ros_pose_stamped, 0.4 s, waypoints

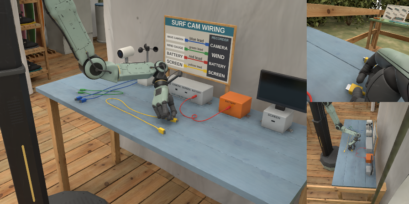R 520 -186 812, 23 -45 -86, -80 -60 10, 2, tips 23 41 128, 25 73 131, 8 52 89, -14 48 78. Base. Camera -167 -1259 1491, 43 80 -42, 88 -48 0
pose: {position: {x: 0.5204, y: -0.1863, z: 0.8116}, orientation: {x: 0.869, y: -0.421, z: 0.208, w: 0.156}}
gripper: {position: 0.0022}
thumb: {thumb_x: 0.0229, thumb_y: 0.0410, thumb_z: 0.1277}
index: {index_x: 0.0249, index_y: 0.0732, index_z: 0.1310}
middle: {middle_x: 0.0082, middle_y: 0.0515, middle_z: 0.0886}
ring: {ring_x: -0.0135, ring_y: 0.0484, ring_z: 0.0775}
base: {forward: 0.0000, left: 0.0000, turn_left: 0.000}

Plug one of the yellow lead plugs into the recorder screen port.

pose: {position: {x: 0.5204, y: -0.1863, z: 0.8076}, orientation: {x: 0.851, y: -0.452, z: 0.266, w: 0.037}}
gripper: {position: 0.0045}
thumb: {thumb_x: 0.0215, thumb_y: 0.0383, thumb_z: 0.1301}
index: {index_x: 0.0243, index_y: 0.0729, index_z: 0.1307}
middle: {middle_x: 0.0082, middle_y: 0.0514, middle_z: 0.0890}
ring: {ring_x: -0.0136, ring_y: 0.0479, ring_z: 0.0797}
